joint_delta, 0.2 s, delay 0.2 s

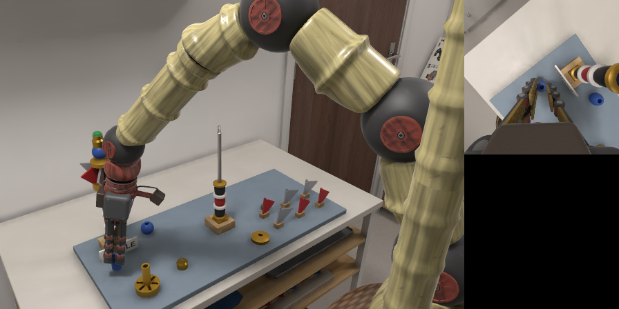R joints -29 22 23 91 8 35 -36, 575 330 859, 10 15 -98, 85 -52 1, 21. Torso joints 139. Base. Camera -172 520 1471, 74 -51 -44, -56 -83 1

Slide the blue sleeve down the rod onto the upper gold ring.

R563418474536495577470497 B500500500
